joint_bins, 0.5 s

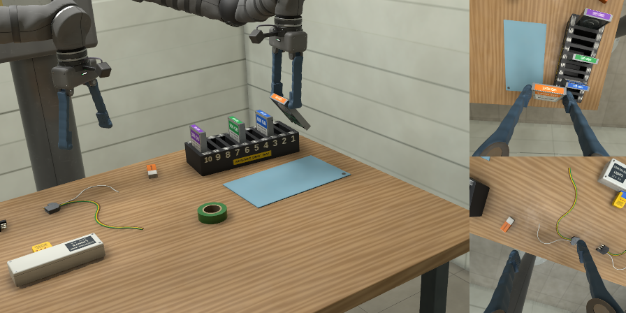R joints 88 17 -94 96 121 -104 76, 492 0 151, 0 0 -100, 59 -81 0, 124. L joints 60 50 -41 72 118 -136 -28, 589 462 164, -1 -7 -100, -100 0 1, 69. Camera 1826 -274 629, -83 40 -39, 46 89 -7

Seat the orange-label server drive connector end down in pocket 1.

128 128 128 128 128 128 128 255 119 150 146 92 199 121 92 111
